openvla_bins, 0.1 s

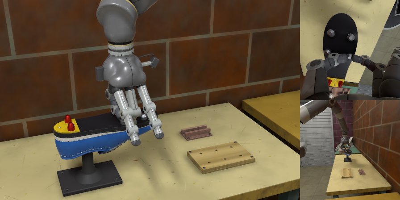R -65 51 989, 1 91 41, 49 35 -80, 10, tips 0 -19 158, 30 124 158, 0 14 160, -30 124 158. Base. Camera 626, -1 -91 -41

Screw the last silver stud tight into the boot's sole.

128 128 128 129 165 145 0 128 128 128 128 126 130 128 127 127 128 127 129 128 128 128
